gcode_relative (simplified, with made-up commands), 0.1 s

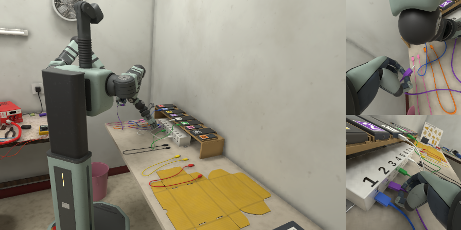R 449 -254 19, 32 -33 -89, -71 -70 1, 1, tips 14 29 90, 15 49 92, 5 37 62, -8 34 55. L 449 17 142, -7 -19 -98, -94 35 0, 3, tips 17 -27 91, 16 -48 91, 6 -38 53, -8 -36 47. Base. Camera -927 -758 647, 91 26 -33, 30 -95 8

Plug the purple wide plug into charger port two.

T1 G91 G1 X1.5 Y-1.0 Z-0.3 A0.0 B-0.2 C-1.2 S0.0
T1 M100 (thumb) 0.2 3.5 -1.1
T1 M100 (index) 0.5 -2.5 -1.4
T1 M100 (middle) -0.1 0.3 -2.1
T1 M100 (ring) 0.0 0.1 -1.6
T2 G91 G1 X0.0 Y0.0 Z0.0 A0.0 B0.0 C0.0 S0.0
